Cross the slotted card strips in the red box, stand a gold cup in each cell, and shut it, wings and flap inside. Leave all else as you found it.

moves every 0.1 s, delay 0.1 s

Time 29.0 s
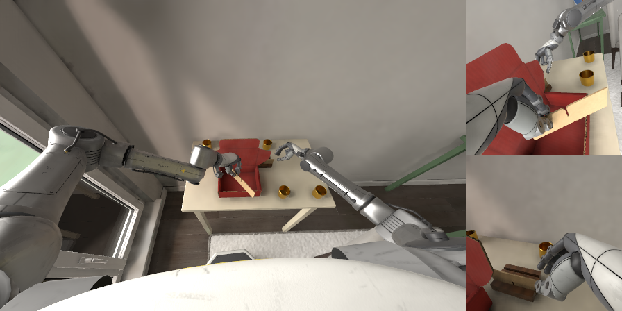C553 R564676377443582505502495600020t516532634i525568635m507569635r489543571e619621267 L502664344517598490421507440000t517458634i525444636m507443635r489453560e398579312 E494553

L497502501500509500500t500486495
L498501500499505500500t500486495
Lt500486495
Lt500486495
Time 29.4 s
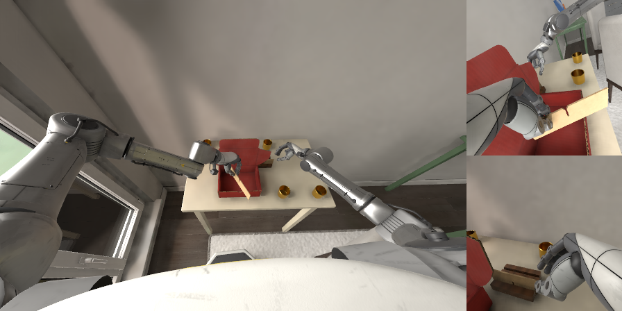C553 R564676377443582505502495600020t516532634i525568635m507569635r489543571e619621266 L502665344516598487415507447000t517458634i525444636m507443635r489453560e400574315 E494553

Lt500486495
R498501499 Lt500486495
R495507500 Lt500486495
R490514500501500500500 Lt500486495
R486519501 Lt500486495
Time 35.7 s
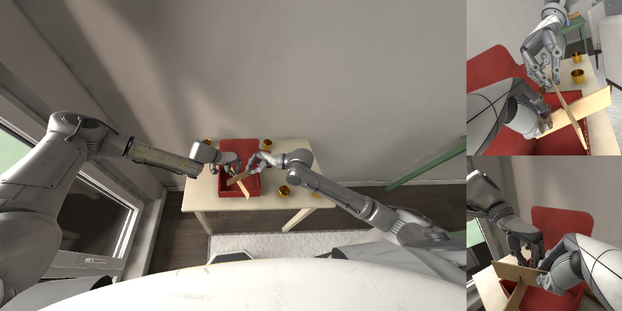C553 R519656341443579479456492590000t517542634i526556636m507556635r488546560e621620266 L502665344516598487415507447000t517457634i527444635m507442635r489453560e400574315 E494553

R499516499t501515495 Lt499487496m499505498
R498517499t501515495 Lt499487496
R498517499499500499500t501515495 Lt499487495
R498514499t501515495 Lt499487495i497508497
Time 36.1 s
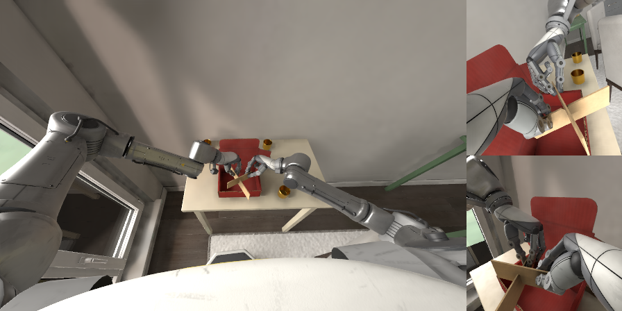C553 R518663341443579479456492590000t517542634i526556636m507556635r488546560e619622265 L502665344516598487416507447000t517457634i527443635m507442636r489453560e400574315 E494553

R499511499499500499500t501515495m499495498 Lt499487495
R499506499t501515495 Lt499487495
Rt501515494 Lt499487495
Rt501514495m500494497 Lt499487495i498509497
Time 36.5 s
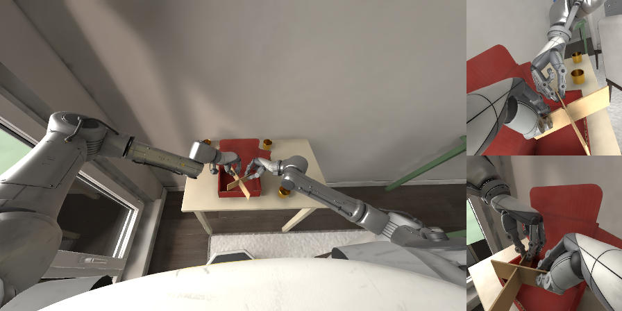C553 R518666341443579478456494590000t517542634i526556636m506557636r488546560e618623265 L502665344516598487415507447000t517457634i526443636m507442636r489453560e400574315 E494553

Rt501514495 Lt499487496
Rt501512496i498494498m500495498 Lt499487496
Rt500504498i499498499m499498499 Lt499487495i498508497
Rt500499500i500500499m499500500 Lt499486495
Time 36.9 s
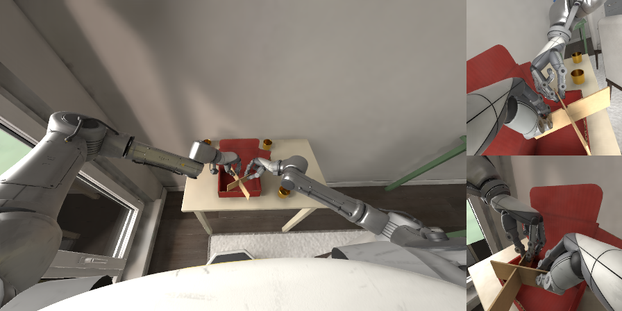C553 R518666341444579478456494590000t517542634i526556636m507557636r488546560e618623265 L502665344516598487415507447000t517458634i526444636m507442636r489453560e400574315 E494553

Ri500501500m500501500 Lt499487495
Lt499487495
Rt500500499i500501500m500502500 Lt499487495
Rt500498500i500502500m500503500 Lt499487495
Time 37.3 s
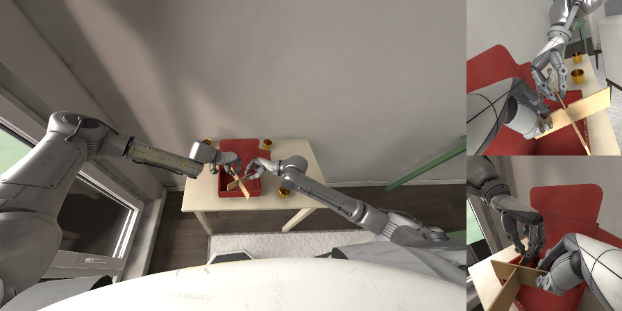C553 R518666341444579478456494590002t517540634i526558636m507558636r488546560e618623265 L502665344516598487416507447000t517458634i526444636m507442636r489453560e400574315 E494553

Rt499493500i500508500m500507500r500499503 Lt499487495
Rr500499506 Lt499487495
Rt499497500 Lt499487495
Rt500501500r501499506 Lt499487495
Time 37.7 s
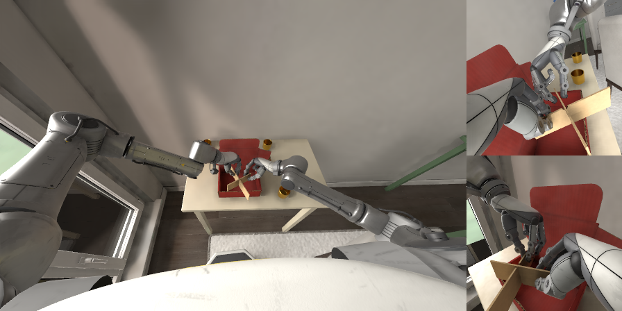C553 R518666341444579478456494590015t516534634i526565636m507565636r488545564e618623265 L502665344516598487415507447000t517458634i526444636m507442636r489453560e400574315 E494553

Rm500501499r501499505 Lt499487496
R500500499t500501500i500501499r500499504 Lt499487496
R504495501t500497500i500503500m500503500 Lt500487496
R509488503t500499500i500501500m500501500r500499501 Lt500486495
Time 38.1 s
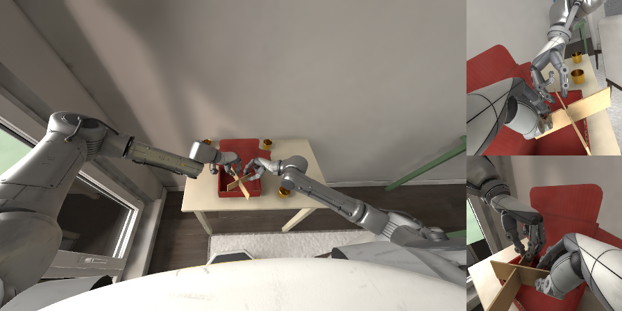C553 R518666341444579478456494590015t516535634i526566635m507566635r489544570e619622266 L502665344516598487415507447000t517458634i526444636m507442636r489453560e400574315 E494553

R519482504501499499500t499497500i500503500m500503500 Lt500486495
R530481502502498497500 Lt500487495
R541490498504497494500 L499501499501497500500t500487495
R547502492507496492500 L499501499501494500500t500487495
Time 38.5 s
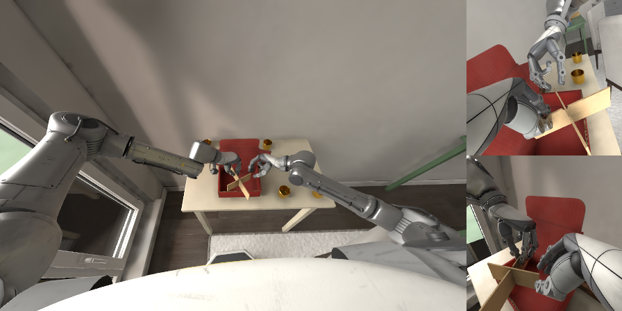C553 R528659343446582479455493589021t515532634i526569635m507569635r489543571e629612266 L502665344516598487416507447000t517458634i526444636m507442636r489453560e400575314 E494553

R549510489508496490500 L497502499501489500500t500487495
R548511488508495490500 L496501500501485500500t500487495e490516489
R548511489508495490500 L496502499501482499500t500487496e490520487
R549511490509495490500 L496502501501481499500t500487496e492522486
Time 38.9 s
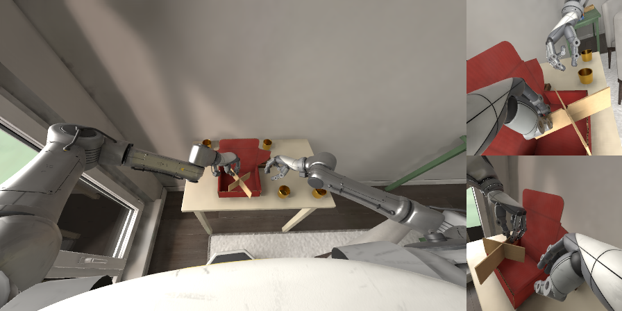C553 R549663339459590486448490585022t515532634i526570635m507569635r489543571e640599259 L501665345518598491426507433000t517458634i526444636m507442636r489453560e395583310 E494553

R550511489509495490500 L496503500501481500500t500487496
R550511489508495489500 L496502500502481500500t500487495
R549512489508496489500 L496502500502481500500t500487495
R549512489508496490500 L496502500502481500500t500487495
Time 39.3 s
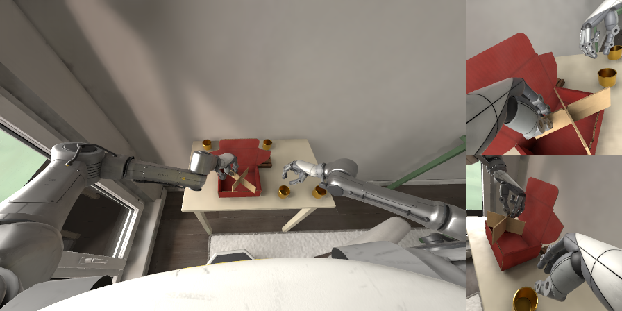C553 R571667335474596495441488580022t515532634i526570635m507569635r489543571e647587252 L499665346520598498447509415000t517458634i526444636m507442636r489453560e394594303 E494553

R549511489508496490500 L496502500501481500500t500487495
R549511489508495489500 L496502500501481500500t500487495e507515494
R549512489509495489500 L497502500502481500500t500487495e509514496
R549512489509495490500 L497502500502481500500t500487496
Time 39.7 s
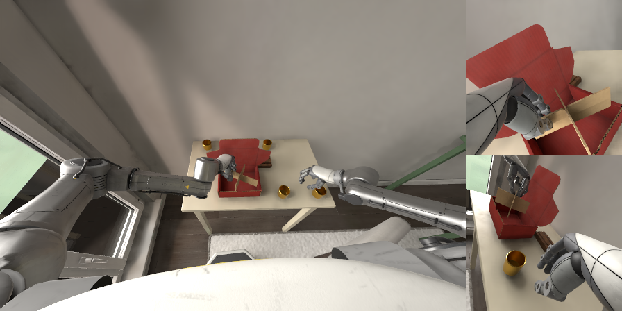C553 R593672332489599506434488574022t515532634i526570635m507569635r489543571e650577247 L497666347520598504472510404000t517458634i526444636m507442636r489453560e396603299 E494553

R547512489508496490500 L497502500501481500500t500487496i497508497
R544510490507496490500 L497503500501481500500t500487496
R534508491506497492500 L497510500501484500500t500487495
R523506494504498495500 L498517500501488500500t500487495e514513497
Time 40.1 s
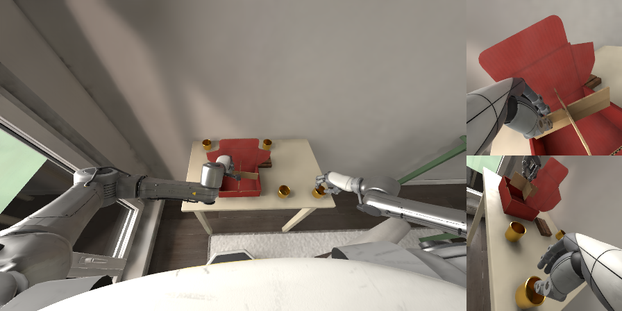C553 R612676328501599517428489568022t515532634i526570635m507569635r489543571e652571243 L496666348518598511499511401000t517458634i525444636m507442636r489453560e401611296 E494553

R511504496502499498500 L499524499501493501500t500487495e511510497
L499528499t500487495e509509496
L499530499t500487495e507509494
L499529499t500487495e506508495
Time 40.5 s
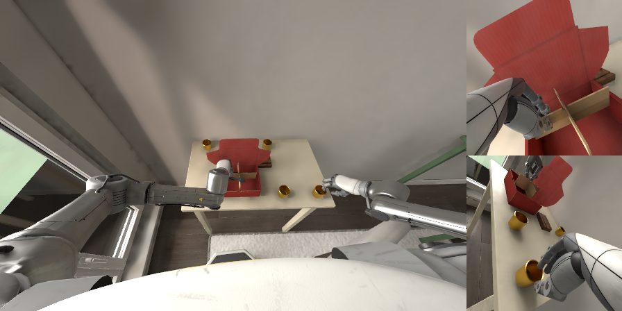C553 R617677327504598520427489567022t515532634i526570635m507569635r489543571e652570242 L496676348516598513508512401000t517457634i525443636m507442636r489453560e405616293 E494553

R499500499 L499524499t500487495e504506496
L499518498t500487495e503504497
L499513499t500487495e502502499
L499511499t500490497i499507498
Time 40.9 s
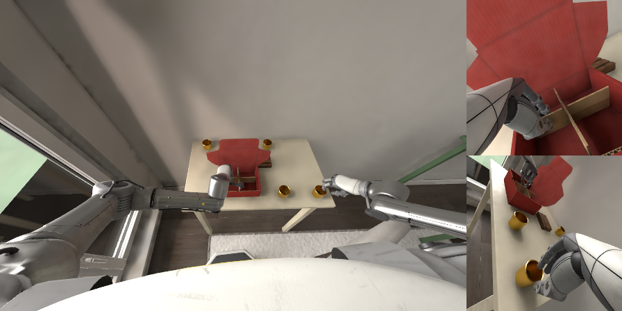C553 R617678327504598519427490567022t515532634i526570635m507569635r489543571e652571242 L496686348516598513507512401000t517458634i525444636m507442636r489453560e407619291 E494553

L499507499t500496499i500503499m500502499
Lt500501500i500499500m500499500
hold
Li499499500m500499500
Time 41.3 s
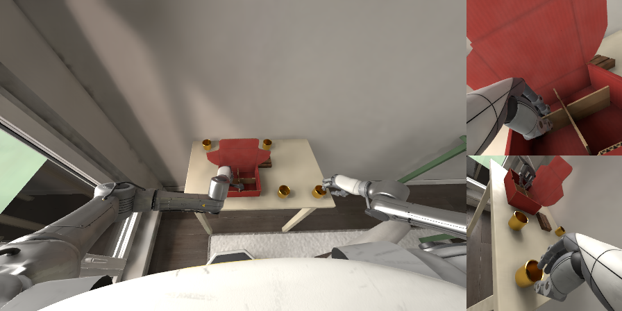C553 R617677327504598519427490567022t515532634i526570635m507569635r489543571e652571243 L496687348516598513508512401001t517459634i526443636m507442636r489453560e407619291 E494553

Lt500501500i499499500m500499500
Lt500502500i500497500m500497500
Lt499506500i500492500m500494500r500501503
Lr500502506
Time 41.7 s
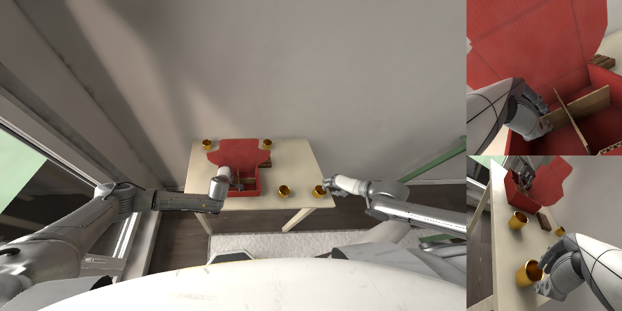C553 R617677327504598519427490567022t515532634i526570635m507569635r489543571e652570242 L496688348516598513508512401005t517461634i525440636m507439636r489453560e407619291 E494553

Lt500503500i500496499r500503507
Lr500502506
Lt500499500r500501505
hold
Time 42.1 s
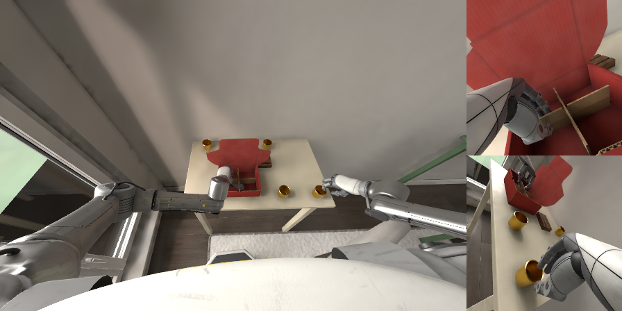C553 R617677327504598519427490567022t515532634i526570635m507569635r489543571e652570242 L496688348516598513508512401014t516465634i525435635m507435636r489457569e407619291 E494553

hold
R499507499
R498514499500500499500
R498519500
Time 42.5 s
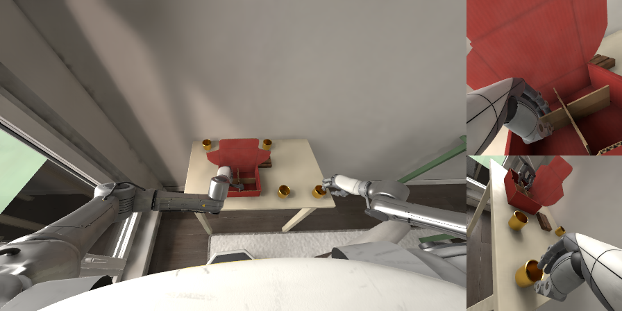C553 R617679327504598519427490567022t515532634i526570635m507569635r489543571e651573243 L496688348516598513508512401013t516464634i525435635m507435636r489457571e407619291 E494553

R499521499
R499520499
R500515499
R500508499
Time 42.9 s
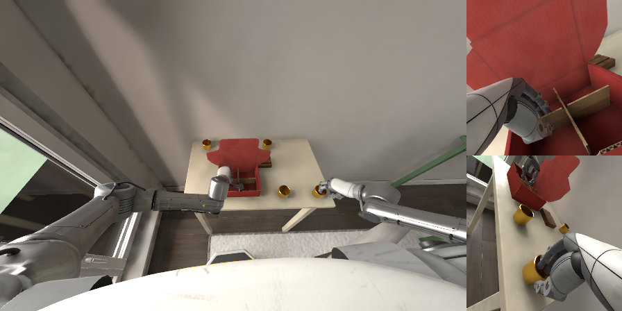C553 R617687327504598519426490567022t515532634i526570635m507569635r489543571e650579244 L496688348516598513508512401013t516464634i525435635m507435636r489457571e407619291 E494553

R499503499
hold
Rt500502500i500498500m500498500
Rt501506500i500495500m500495500
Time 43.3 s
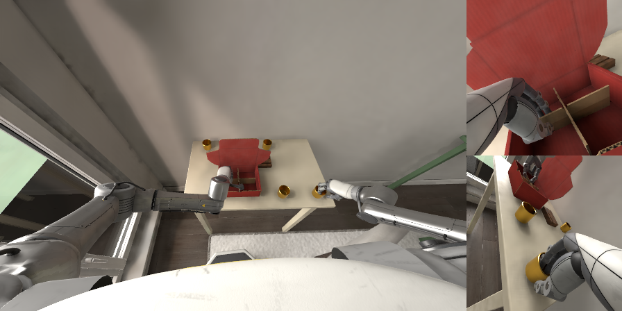C553 R617689327505598519426490567021t515532634i526569635m507569635r489543571e650580244 L496688348516598513508512401013t516464634i525435635m507435636r489457571e407619291 E494553

hold
Rt501505500i500495500m500495500
Rt501504500i500495500m500495500
Rt501504500i500495500m500495500
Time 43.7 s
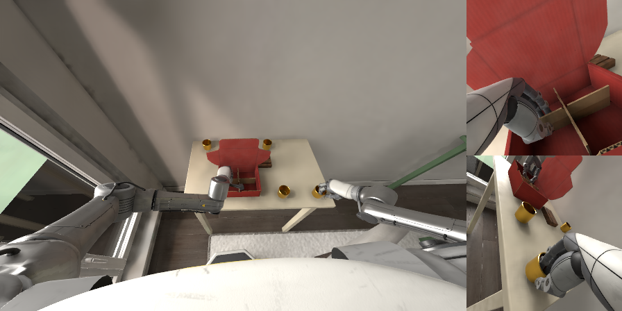C553 R617689327505598519426490567009t516538634i526564635m507563635r489543571e650580244 L496688348516598513508512401013t516464634i525435635m507435636r489457571e407619291 E494553

Rt501504500i500495500m500495500
Rt501504500i500494500m500495500
Rt500505499i499497499m500498499
Rt502516494i498493497m499494496r500501498
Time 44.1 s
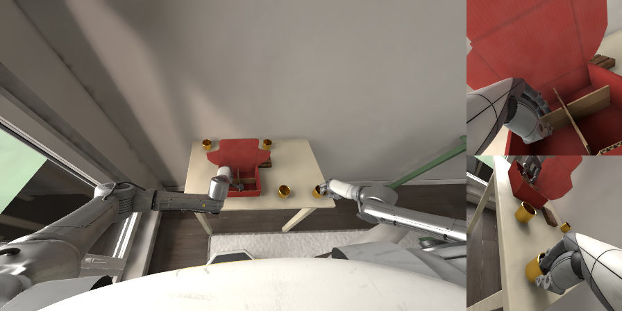C553 R617689327505598519426490567003t517540635i526559636m507559636r489543571e650580244 L496688348516598513508512401013t516464634i525435635m507435636r489457571e407619291 E494553

Rt503526488i497489494m499489493r500500497
Rt503527487i497488494m499487493r500500497
Rt503527488i497486494m499487493r500500497
Rt503526489r500500497
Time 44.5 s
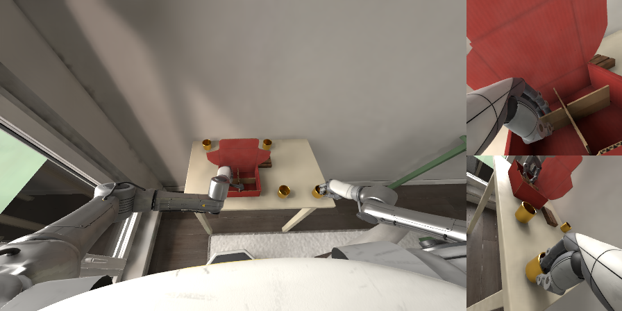C553 R617689327505598519426490567000t517543634i526559635m508558635r489543567e650580244 L496688348516598513508512401013t516464634i525435635m507435636r489457571e407619291 E494553

Rt503526489r500500497
Rt503526488r500501497
Rt502523490i496488495m497489495r500501497
R499499499t502518493i497490496m498491496r500501497 L499499499
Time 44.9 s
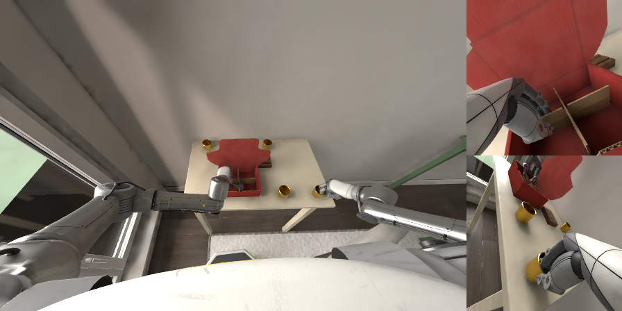C553 R617689327505598519427490567000t517543634i526559635m508558635r489544563e650580244 L496688348516598513508512401013t516464634i525435635m507435636r489457571e407619291 E494553

R499492499t502518493 L499492499
R497483500t502518493r500501498 L498483499t500502500i500498500m500498499
R486477503501499500500t501518493 L492471498t499504500i500496500m500495499e486484509
R472475507500497500500t502520492m498490495r500502499 L483465496500501501500i500496500m500496500e477478509
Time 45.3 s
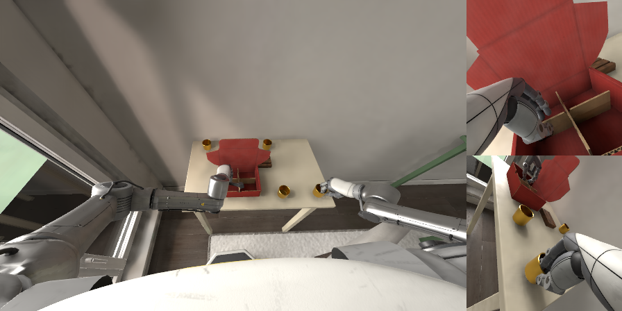C553 R615683328504598520426490567000t517543634i526559635m508558635r489545561e650577242 L494681347517598513508512401017t516466634i525433635m507433635r489457571e404617292 E494553

R459478510500495499500t502522490i497488495m498489494 L467471496500503502500e465474504
R452481513500494499500t502525489i497487495m498488494 L454482496500505503500t500501500e456472496
R449484513500493500500t503526488i497486494m499487493 L446488498501506504500e452469492
R450484515500493500500t502526488 L446490501501507504500e455467491
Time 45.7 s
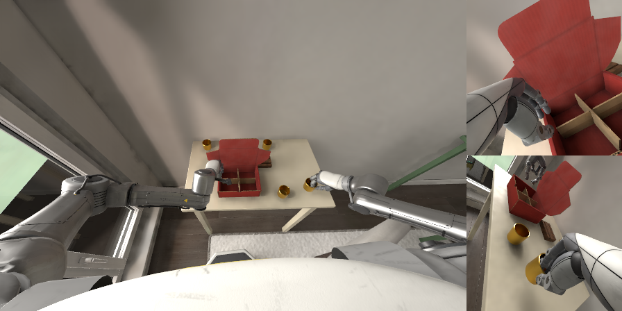C553 R596675333504598520421491561000t517543634i526559635m506558635r489547560e649581245 L478671347513598513501513401021t516468634i525431635m507430635r489457571e388607290 E494553

R451485514500494500500t502526488 L448493509501508505500e460465493
R450485513500494500500t502526488 L451496518500509505500e467464495
R450485513500493500500t502526488e489517525 L457500530501510506500e479466502
R449486514500493500500t502526488e487518528 L465503539501510506500e491471510
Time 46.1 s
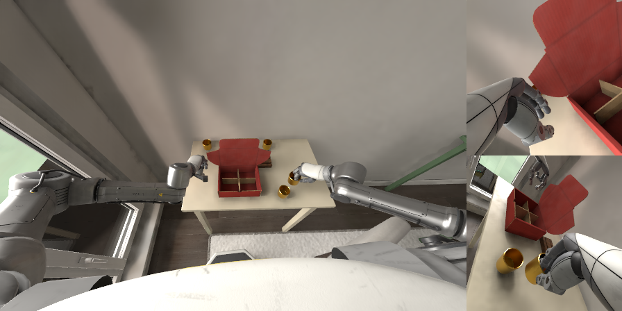C553 R576668340503598520416492553000t517543634i526559635m507558635r489547560e646589253 L458669354507599513487514402021t515468634i525430635m507430635r489457571e375594288 E494553

R448489514500493500500t502526488 L476507547501510507500e503478518
R449490515500493500500t502526488 L485510550501510507500e513483524
R449492514500493500500t502526488 L494510552501510506500e521487528
R448493514500493500500t502526488 L499509553502509506500e527491529
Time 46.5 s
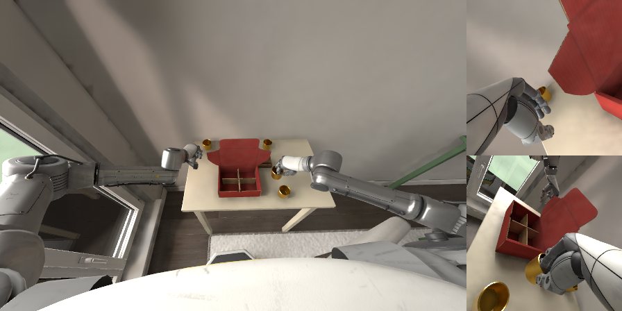C553 R555664346502598519411493544000t517543634i526559635m507558635r489547560e638599266 L451673375500599513471513405021t515468634i525430635m507430635r489457571e380588296 E494553

R448496513500493500500t502526488 L504509553502509506500e533492530
R448499513500493500500t502526488 L506509552502510506500e539492532
R450502513500494500500t502526488 L508508550502509506500
R454504512500494500500t502526488 L508506547502508505500
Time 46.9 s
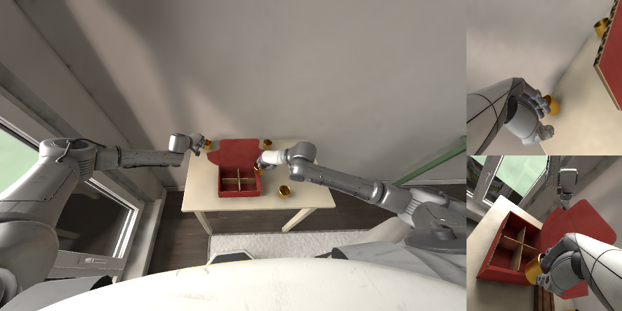C553 R533664352500598519407494535000t517543634i526559635m507558635r489547560e625607280 L452676397493599516458511410021t515468634i525430635m507430635r489457571e396586308 E494553

R465504509500495500500t502526488 L507504536501507504500
R477503505500497501500t502526488 L505502523501505503500
R489501501t501526488 L503501510
Rt501526488
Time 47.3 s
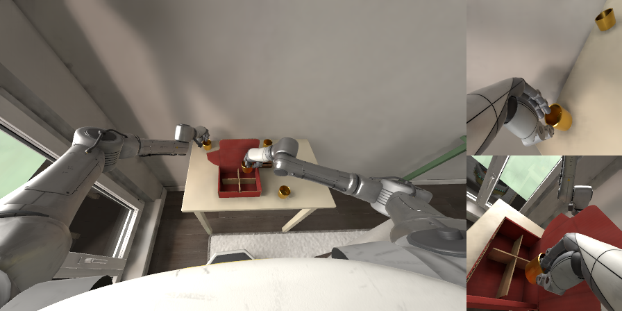C553 R523665354499598519405493531000t517543634i526559635m507558635r489547560e618611287 L454677408490598517450510414021t515468634i525430635m507430635r489457571e407585313 E494553

R499500498t501526488 L500500499
Rt501526488
R499502499t501526489 L500502499
R499508499t501525489 L500507499
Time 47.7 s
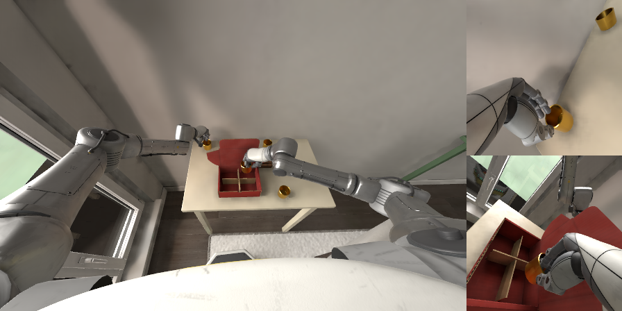C553 R523665355499598519405493531000t517543634i526559635m507558635r489547560e617611287 L455677408490598517451510414021t515468634i525430635m507430635r489457571e408586314 E494553

R500515499t501526488 L500514499
R500523499t501526488 L500520499
R500528499t501526488 L500522499
R500531498t501526488 L500520498
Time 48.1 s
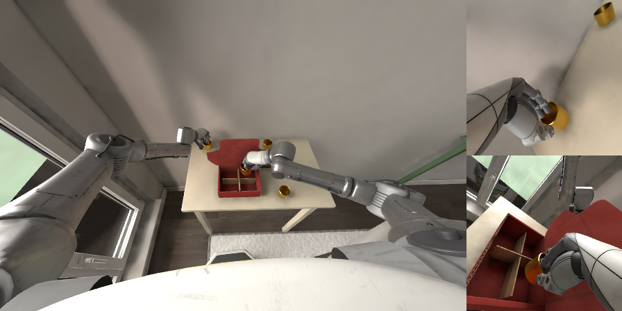C553 R523674355499598518405493531000t517543634i526559635m507558635r489547560e615614285 L455684409490598517451510414021t515468634i525430635m507430635r489457571e412592312 E494553

R500530499t501526488 L500515498t500499500i500501500m500502500
R499525499t501525488 L499508499t501496500i500504500m500505500
R499520499t501525489 L500503499501500500500m500505500
R500514498t501525489 Lt501496500i500504500m500505500
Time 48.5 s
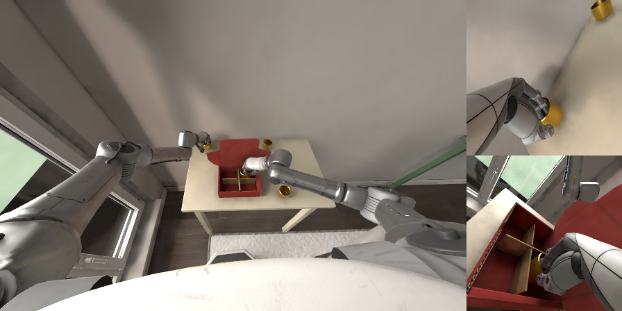C553 R523684355499598519405493531000t517543634i526559635m507558635r489547560e612618284 L455689408490598517451510414015t516465634i525434635m507435635r489457571e415596311 E494553

R500510498t500519492i497489496m499491495 L500501498t501496500i500504500m500505500
R499505499t500507498i499496499m500497499 Li500504500m500505500
Rt500499500i501500500m500501500 Lt501497500i500504500m500506500
Ri500501500 Lt501497500i500504500m500506499
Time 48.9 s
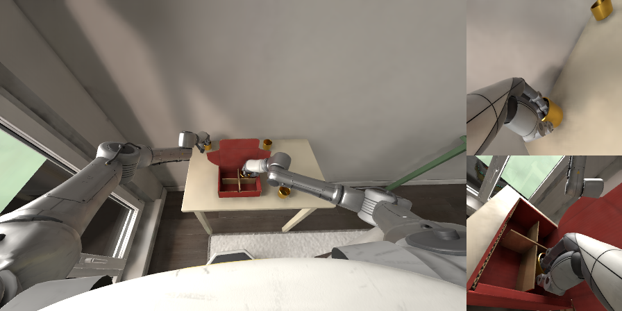C553 R522687355499598519405493531002t517541634i526559636m507559635r489547560e611619283 L455689408490598518451511414005t517461634i525438635m507441636r489457571e414597311 E494553

Rm500501500 Lt501497500i500505500m500502499
Rt500500499i500501500 Lt500501500i500505500m500500499
Rt500498499i500503499m500503499 Lt500494498i499502499m500504498
Rt500497499i500504499m500504499 Lt502483494i498506497m499510496r500499497
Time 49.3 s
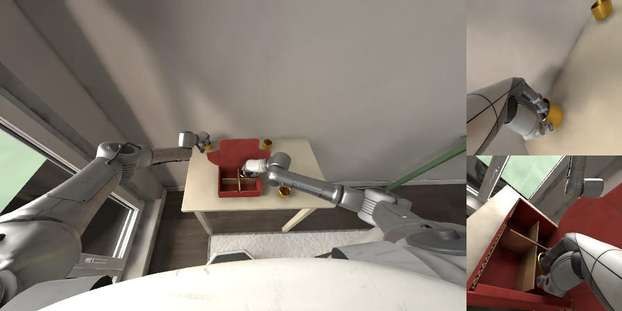C553 R522687355499598519405493531005t517540633i526561635m507561635r489547560e611619283 L455689408490598518451511414003t517461634i526442636m507442635r489457571e414597311 E494553

Lt503473489i498509495m499514493r500500497
Rt500499500 Lt503473488i498511495r500500497
Rt500499501m500501501r500498505 Lt503473488i498511495m498514493r500500497
R498501500i500500501 Lt503474489r500500497
